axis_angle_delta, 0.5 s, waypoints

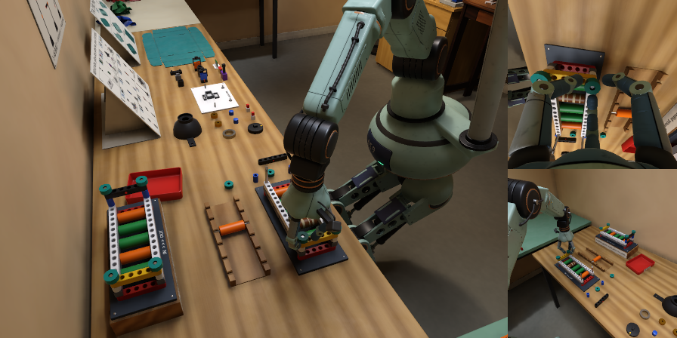R 436 370 80, 0 0 -100, 95 -30 0, 34, tips 0 -25 147, 22 13 147, -22 13 146. Base. Camera 647 838 683, -17 -75 -64, -97 25 -3

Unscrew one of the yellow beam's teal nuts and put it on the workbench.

position: 0.0 0.0 0.0; rotation: 0.00 0.00 -1.00 66.2; gripper: 3.5; thumb: 0.0 -0.1 0.0; index: 0.0 0.0 0.0; middle: -0.1 0.0 0.0
